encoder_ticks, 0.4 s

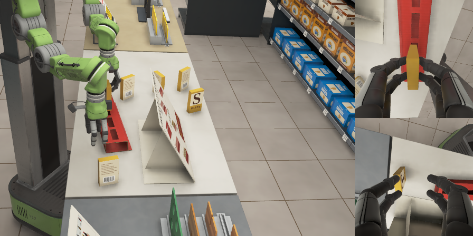R joints 20 2 53 57 122 145 -37, 512 -357 983, 0 0 -100, -76 65 0, 55, tips 19 -36 147, 18 35 146, -18 36 147, -18 -35 147. L joints -43 -38 84 59 130 134 -141, 333 -41 969, 0 0 -100, -71 -71 0, 16, tips 19 14 147, 18 -18 147, -18 -17 146, -18 15 146. Torso joints 808. Base. Camera 1237 -1317 1864, -34 76 -55, 88 46 9
2280,2068,2647,2696,3441,3693,1628,55,19,-36,147,18,35,146,-18,36,147,-18,-35,147,1554,1617,3009,2723,3530,3574,441,16,19,14,147,18,-18,147,-18,-17,146,-18,15,146,808,0,0,2048

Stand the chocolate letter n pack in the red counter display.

2279,2066,2648,2696,3440,3694,1627,55,19,-36,147,18,36,147,-18,36,147,-18,-35,147,1599,1589,2986,2782,3606,3535,430,1,19,-6,138,18,9,135,-18,8,135,-18,-8,135,808,0,0,2048
